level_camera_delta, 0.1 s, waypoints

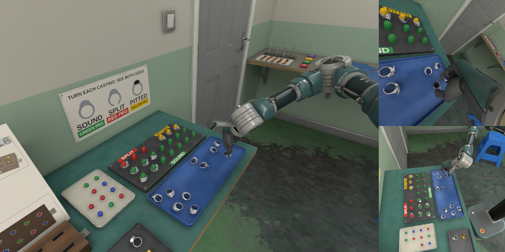R 151 512 625, 0 100 0, -7 1 100, 17, tips 14 24 125, 15 70 126, 6 43 74, -9 41 66, -21 39 60. Base. Camera 550, 1 55 84, 100 -1 0

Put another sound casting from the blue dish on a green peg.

R500513500500500500501t500500500i500499500m500500500l500500500 B500500500
